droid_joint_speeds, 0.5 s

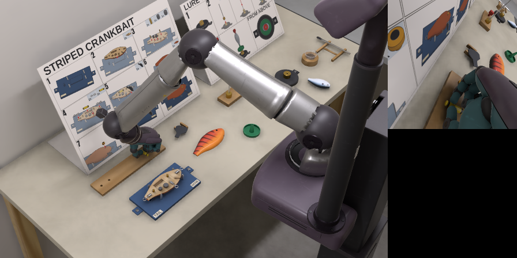R joints -12 67 15 76 132 -67 -31, 561 95 8, 0 5 -100, -12 -99 -5, 0, tips 17 35 106, 19 55 108, 6 44 69, -10 41 61, -21 40 56. Torso joints 787. Base. Camera -303 1023 1408, 41 -57 -71, -80 -59 1

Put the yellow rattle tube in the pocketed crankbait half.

[0.01, -0.05, 0.00, 0.05, -0.02, 0.02, -0.01, 1.00, 0.000, 0.000, 0.000, 0.000, 0.000, 0.000, 0.000, 0.002, -0.005, 0.000, 0.002, -0.003, -0.001, -0.002, -0.003, 0.000, 0.000, 0.000, 0.000]
